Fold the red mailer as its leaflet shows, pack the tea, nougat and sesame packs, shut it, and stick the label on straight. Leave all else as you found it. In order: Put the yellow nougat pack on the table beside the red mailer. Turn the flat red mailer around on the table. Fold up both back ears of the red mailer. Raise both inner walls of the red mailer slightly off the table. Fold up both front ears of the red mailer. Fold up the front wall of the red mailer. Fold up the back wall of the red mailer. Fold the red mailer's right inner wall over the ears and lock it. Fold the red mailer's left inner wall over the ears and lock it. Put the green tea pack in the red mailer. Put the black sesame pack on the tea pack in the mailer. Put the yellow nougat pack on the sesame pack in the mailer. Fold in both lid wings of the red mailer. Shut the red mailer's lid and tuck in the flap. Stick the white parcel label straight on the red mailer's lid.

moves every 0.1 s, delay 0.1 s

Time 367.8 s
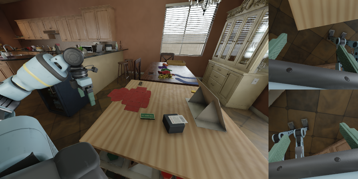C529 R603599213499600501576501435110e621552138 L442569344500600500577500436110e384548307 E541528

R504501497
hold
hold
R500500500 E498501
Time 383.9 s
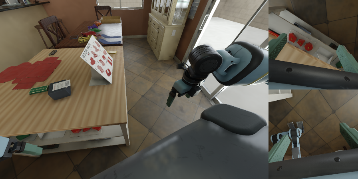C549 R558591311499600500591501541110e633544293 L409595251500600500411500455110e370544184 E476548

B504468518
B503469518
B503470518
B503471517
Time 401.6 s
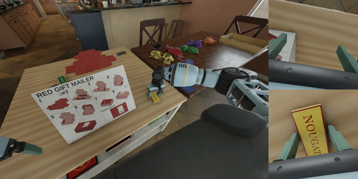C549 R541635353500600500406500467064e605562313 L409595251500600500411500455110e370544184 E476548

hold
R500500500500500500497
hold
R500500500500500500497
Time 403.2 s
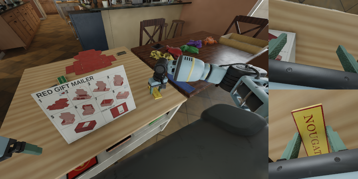C549 R542618351500600500406500467055e610555312 L409595251500600500411500455110e370544184 E476548

R514459481
R515462479e521483488
R514468481e518484489
R510476486
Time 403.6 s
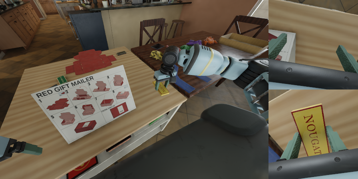C549 R547603344500600500406500467055e616550309 L409595251500600500411500455110e370544184 E476548

R506487492
hold
hold
hold
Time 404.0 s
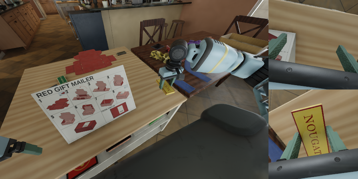C549 R550596340500600500406500467055e620547306 L409595251500600500411500455110e370544184 E476548

hold
B499502499
B498503497
B497505496
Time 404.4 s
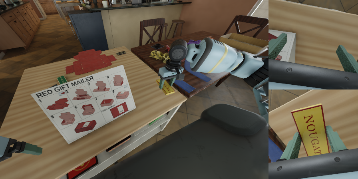C549 R550596340500600500406500467055e619547306 L409595251500600500411500455110e370544184 E476548

B496506495
B495508493
B494509491
B494511490
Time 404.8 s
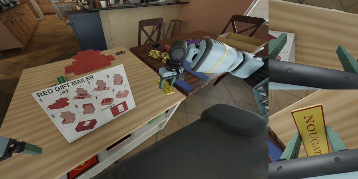C549 R550596340500600500406500467055e620547306 L409595251500600500411500455110e370544184 E476548

B493513489
B492514488
B490516487
B490517486
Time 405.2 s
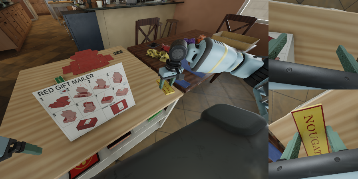C549 R550596340500600500406500467055e620547307 L409595251500600500411500455110e371544184 E476548

B489518484
B488520482
B487521481
B487523480
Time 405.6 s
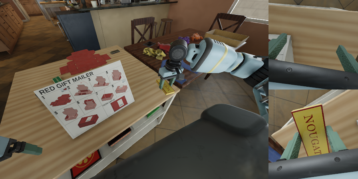C549 R550596340500600500406500467055e620547308 L409595251500600500411500455110e371544184 E476548

B486524479
B485526478
B484527477
B484528476
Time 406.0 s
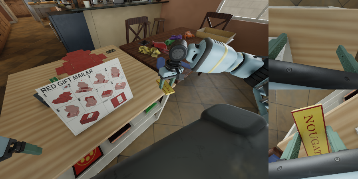C549 R550596340500600500406500467055e620547306 L409595251500600500411500455110e370544184 E476548

B483529475
B482530474
B482531473
B481533472
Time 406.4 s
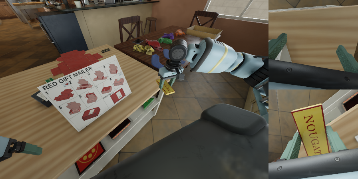C549 R550596340500600500406500467055e620547309 L409595251500600500411500455110e371544184 E476548

B481534471
B480535470
B479535469
B479536469
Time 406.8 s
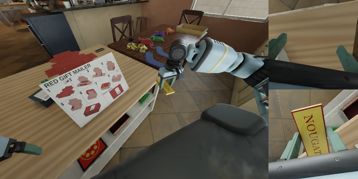C549 R550596340500600500406500467055e620547309 L409595251500600500411500455110e372544184 E476548

B479537468
B479538467
B478538467
B477539467
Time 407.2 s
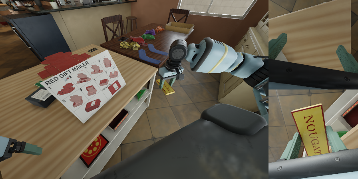C549 R550596340500600500406500467055e620547306 L409595251500600500411500455110e370544184 E476548

B477540466
B477541465
B477541465
B477541465
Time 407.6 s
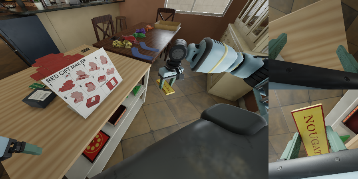C549 R550596340500600500406500467055e620547310 L409595251500600500411500455110e372544185 E476548

B476541464
B476541464
B476542464
B476542464
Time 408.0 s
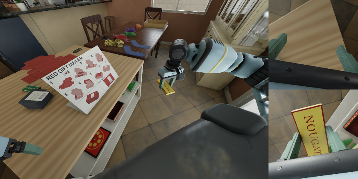C549 R550596340500600500406500467055e619547310 L409595251500600500411500455110e372544185 E476548

B477542464
B477542464
B476542464
B476541464
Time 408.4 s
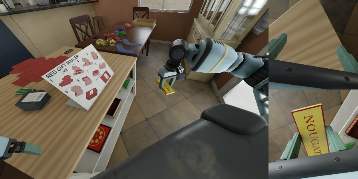C549 R550596340500600500406500467055e620547310 L409595251500600500411500455110e372544184 E476548

B476541465
B476541465
B477541465
B477541465
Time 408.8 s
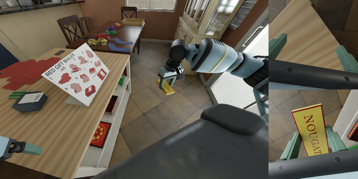C549 R550596340500600500406500467055e620547310 L409595251500600500411500455110e372544185 E476548

B477540466
B478539466
B478539466
B478539467
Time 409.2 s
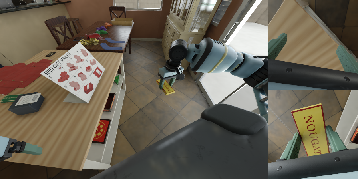C549 R550596340500600500406500467055e619547310 L409595251500600500411500455110e372544184 E476548

B478538467
B479537468
B479536469
B480535470
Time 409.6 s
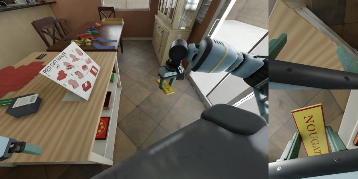C549 R550596340500600500406500467055e620547309 L409595251500600500411500455110e372544185 E476548

B480534470
B480534471
B481532472
B482531473
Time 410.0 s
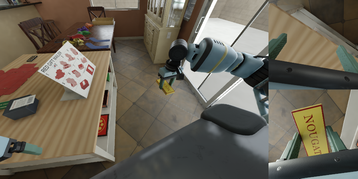C549 R550596340500600500406500467055e620547307 L409595251500600500411500455110e370544185 E476548

B483530474
B483529475
B483529475
B484527477
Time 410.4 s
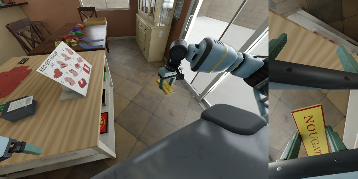C549 R550596340500600500406500467055e620547306 L409595251500600500411500455110e370544184 E476548

B485526478
B486524479
B487523480
B487522481
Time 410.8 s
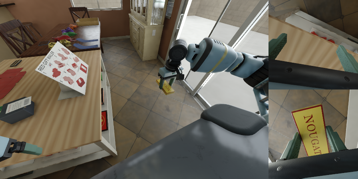C549 R550596340500600500406500467055e620547306 L409595251500600500411500455110e370544184 E476548

B488520482
B489519484
B490517485
B490516486
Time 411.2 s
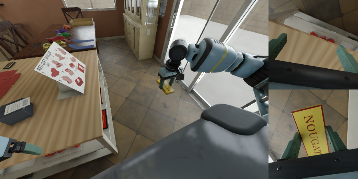C549 R550596340500600500406500467055e620547306 L409595251500600500411500455110e370544184 E476548

B491514487
B492513489
B493511491
B494510492
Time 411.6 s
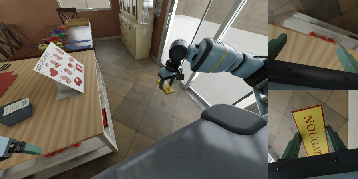C549 R550596340500600500406500467055e620547306 L409595251500600500411500455110e370544184 E476548

B495508493
B496507494
B497505495
B498503497
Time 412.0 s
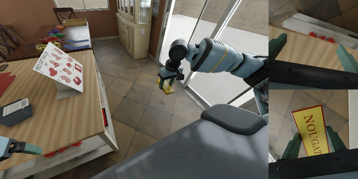C549 R550596340500600500406500467055e620547306 L409595251500600500411500455110e370544184 E476548

hold
B500501500
hold
B500502499
B500503499
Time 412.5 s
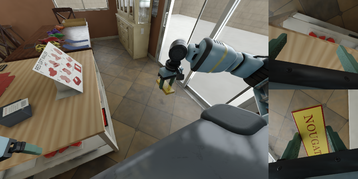C549 R550596340500600500406500467055e620547306 L409595251500600500411500455110e370544184 E476548

B499505499
B499506499
B499507498
B499507498
